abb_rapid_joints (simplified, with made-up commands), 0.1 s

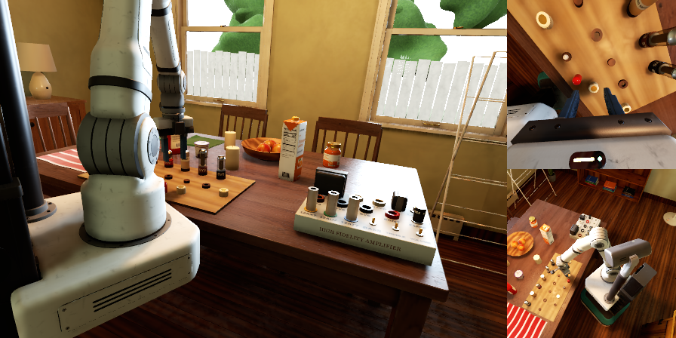R joints -49 15 131 -1 34 143, 311 281 122, 0 -1 -100, 100 -6 1, 46. Torso joints 437. Base. Camera -117 -536 400, 65 69 -32, 74 -67 6
MoveAbsJ [-48.6,15.2,131.1,-1.2,34.0,142.8], v10, fine, tool0;
g_MoveTo 46.1;
Set_torso [436.5];
Set_base [0.0,0.0,0.0];

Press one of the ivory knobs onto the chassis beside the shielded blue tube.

MoveAbsJ [-56.1,18.3,127.5,-0.3,34.6,144.0], v400, fine, tool0;
Set_base [0.1,0.0,0.0];
